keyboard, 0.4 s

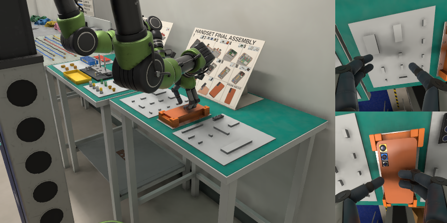R 56 487 1076, -5 100 7, 60 8 -80, 27, tips 0 -22 129, 12 22 131, -12 22 131. L -47 447 1250, 0 100 -1, 37 -1 -93, 78, tips 0 48 145, 12 -47 147, -12 -47 146. Base. Camera 527, -1 43 90, 100 2 0

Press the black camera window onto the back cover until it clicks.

R> d77 f1 s23 k2 e1 l2 x11 thumb 0 3 -1 index 0 -3 0 middle 0 -3 0 L> x1
